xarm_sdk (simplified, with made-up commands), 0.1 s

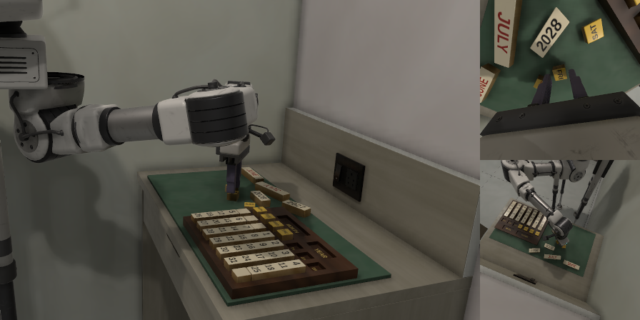R 653 74 45, 0 0 -100, -59 -81 0, 34. Camera 240 -971 437, 36 89 -28, 93 -36 5
arm.set_servo_cartesian([653.1, 73.7, 45.4, 179.9, 0.2, -36.0])
arm.set_gripper_position(264)

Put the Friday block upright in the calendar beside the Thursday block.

arm.set_servo_cartesian([653.1, 73.7, 33.4, 179.9, 0.1, -36.0])
